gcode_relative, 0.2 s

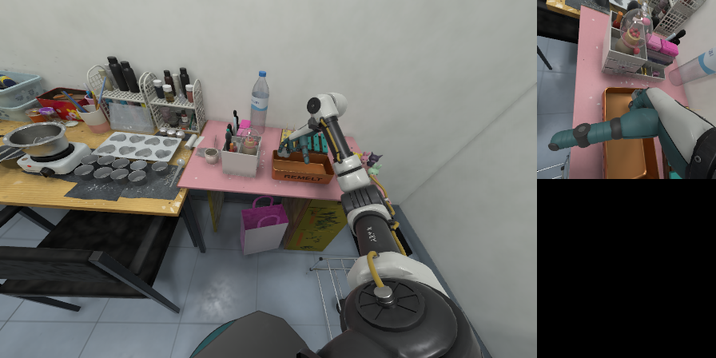R 501 -531 111, -28 -3 -96, 90 32 -28, 96, tips 95 -23 82, 20 42 63, 2 136 116, -12 102 123, -21 37 55. Base. Head -38 36. Camera 167 -59 543, 49 -49 -72, -60 -79 13

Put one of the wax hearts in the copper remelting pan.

G91 G1 X0.0 Y0.0 Z0.0 A0.0 B0.0 C0.0 S95.6
M100 (middle) 2.7 0.3 -0.8
